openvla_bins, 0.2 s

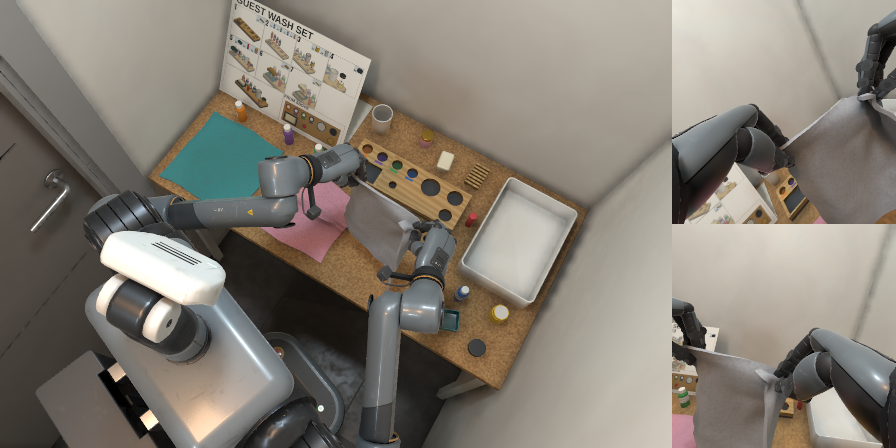R 171 14 1160, -22 -29 93, 67 -74 -7, 1, tips 15 37 124, 24 52 126, 6 56 126, -13 47 121. L 47 -98 1203, 35 25 90, -75 65 11, 0, tips 18 -38 125, 24 -53 126, 6 -53 126, -13 -48 121. Base. Camera 1408, 0 -36 -93

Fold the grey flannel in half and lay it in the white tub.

128 128 128 128 128 128 0 128 128 128 128 128 128 128 128 128 128 128 128 128 128 128 128 128 128 0 128 128 128 128 128 128 128 128 128 128 128 128 128 128 128
